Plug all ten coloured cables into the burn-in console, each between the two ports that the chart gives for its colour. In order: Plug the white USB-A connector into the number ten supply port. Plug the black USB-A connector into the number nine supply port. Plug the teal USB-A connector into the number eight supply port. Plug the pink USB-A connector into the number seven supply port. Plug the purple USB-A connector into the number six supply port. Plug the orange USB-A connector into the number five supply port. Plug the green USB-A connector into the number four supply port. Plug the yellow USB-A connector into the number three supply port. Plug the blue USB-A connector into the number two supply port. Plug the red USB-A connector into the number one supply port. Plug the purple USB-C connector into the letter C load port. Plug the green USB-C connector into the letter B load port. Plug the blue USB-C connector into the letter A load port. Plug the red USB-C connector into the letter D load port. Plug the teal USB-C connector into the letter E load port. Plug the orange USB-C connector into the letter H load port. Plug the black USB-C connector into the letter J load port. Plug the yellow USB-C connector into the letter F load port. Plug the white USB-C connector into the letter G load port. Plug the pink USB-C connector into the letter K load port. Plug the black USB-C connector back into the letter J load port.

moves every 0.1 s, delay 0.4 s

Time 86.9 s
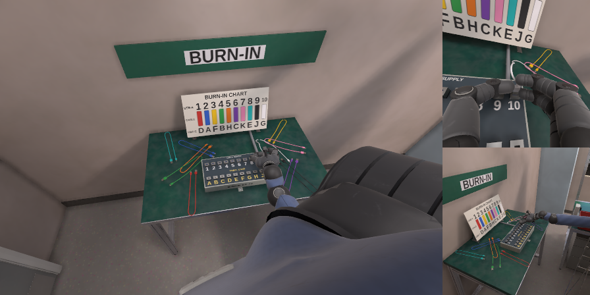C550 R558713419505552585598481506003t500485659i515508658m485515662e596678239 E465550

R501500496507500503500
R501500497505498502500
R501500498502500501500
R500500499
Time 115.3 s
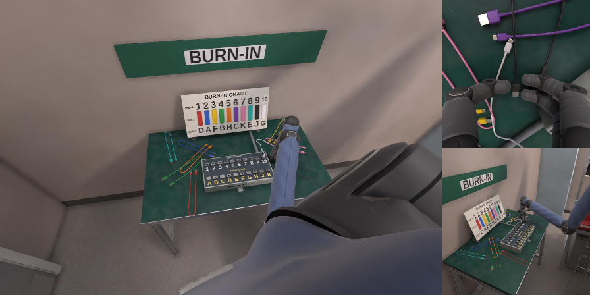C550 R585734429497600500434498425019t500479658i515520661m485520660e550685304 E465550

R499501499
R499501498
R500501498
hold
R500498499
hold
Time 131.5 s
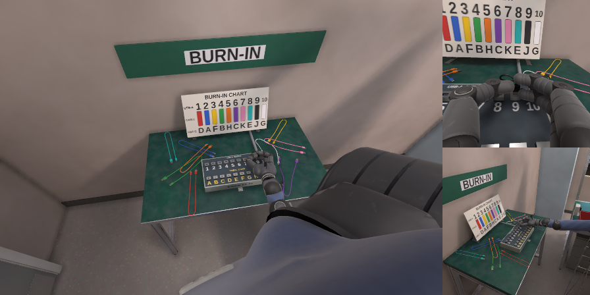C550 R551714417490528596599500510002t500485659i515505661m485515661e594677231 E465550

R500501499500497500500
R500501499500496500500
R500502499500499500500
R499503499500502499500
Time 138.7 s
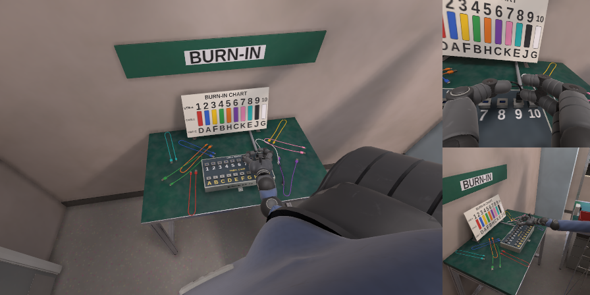C550 R548709418498530595600491505016t500480658i515519660m485518660e587680232 E465550

Rm500501501
hold
R500503500
R501500501m500501502
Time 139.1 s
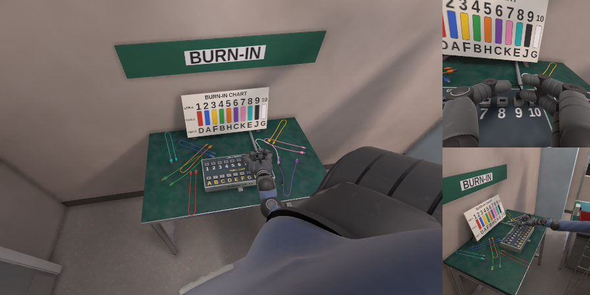C550 R548711418498530595599491505016t500480658i515519660m485518659e586680232 E465550

R501498501
R502496501
R502494501
hold
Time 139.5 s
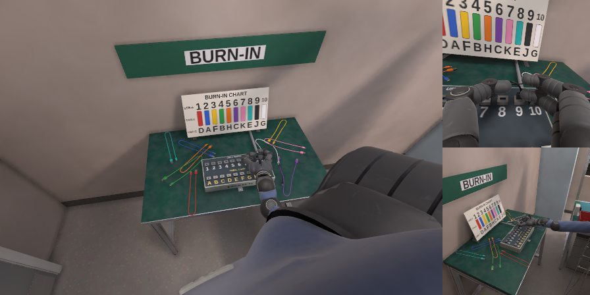C550 R548711418498531595599491505016t500480658i515519660m485518659e587680232 E465550

Rm500499499
hold
hold
R500494495t500498500i500502500m500502499
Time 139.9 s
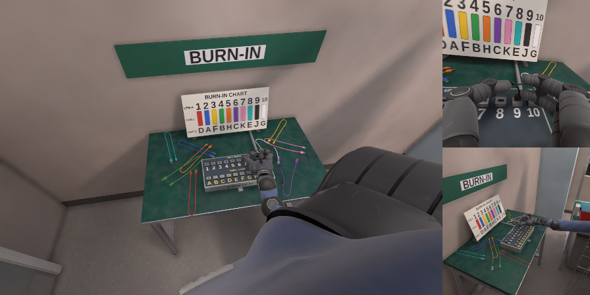C550 R549710418498531595600491505017t500480658i515519660m485519661e587679231 E465550

R500488490e509496494
R500479483500499500500m500502500e512492487
R500470477501498500500e512490481
R493462475502497501500e512489479
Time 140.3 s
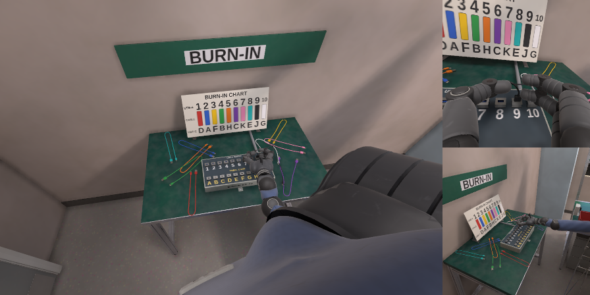C550 R549709418498531595600491505017t500480658i515519660m485519660e587679231 E465550

R483460478503495501500e512490484
R466464488505492501500e508495496
R452471497506490502500e505501508
R444477505507487503500e506504519
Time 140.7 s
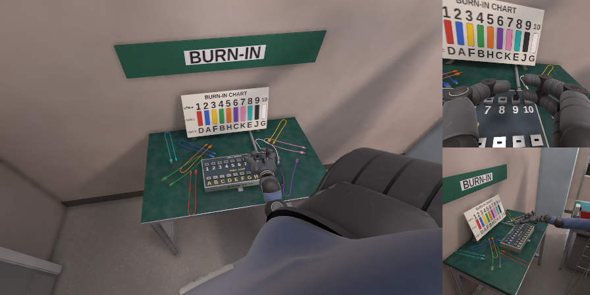C550 R548697409495530595599492507020t500478658i515520660m485520660e592675223 E465550

R442481508507485504500e510504526
R441486509507484504500e513505533
R441488510506483504500e513506538
R440492510503484503500e508507542
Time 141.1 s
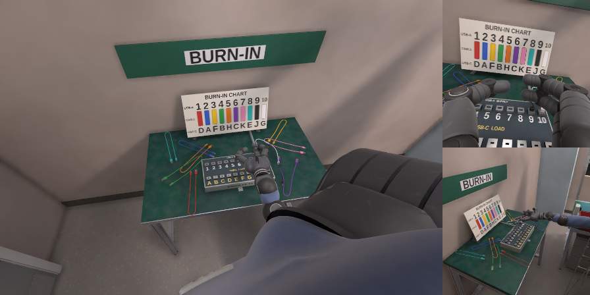C550 R529684407481522596598493521020t500478658i515521660m485521660e593675225 E465550

R439494510499486502500
R438495510495489499500
R438496510490492496500
R440496510485495492500
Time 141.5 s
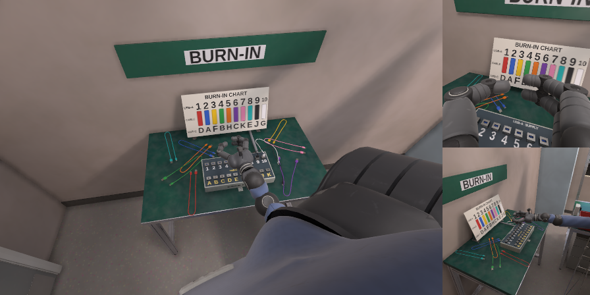C550 R503679411459514590591496541020t500478658i515521660m485521660e595678239 E465550

R443497509481498489500
R448499508479501488500
R455500507479502488500e445509554
R458500506479503487500e449504559
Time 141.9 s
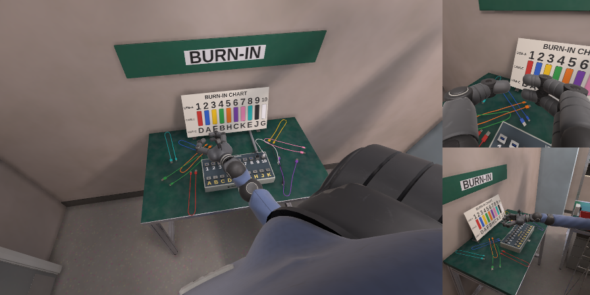C550 R477678416451527583586498552020t500478658i515521660m485521660e585685258 E465550

R460504505479503487500e452498565
R461510505478503487500e454493568
R463513506477504487500
R462520507474504487500
